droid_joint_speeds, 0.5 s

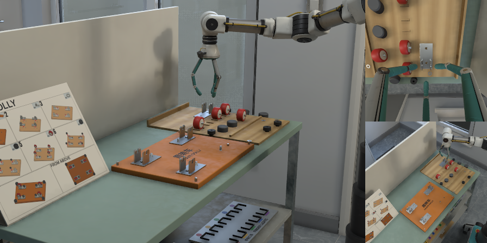R joints 59 46 -54 70 65 -94 61, 648 -464 96, 0 0 -100, 71 -70 0, 55, tips 0 -34 199, 30 17 199, -29 17 199. Torso joints 469. Base. Camera 162 1819 636, 24 -93 -27, -97 -25 0

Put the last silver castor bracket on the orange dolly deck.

[0.00, 0.00, 0.00, 0.00, 0.00, 0.00, -0.01, 0.68, 0.000, 0.000, 0.000, 0.000, 0.000, 0.000, 0.000, 0.000, 0.000, 0.000, 0.000, 0.000, 0.003]
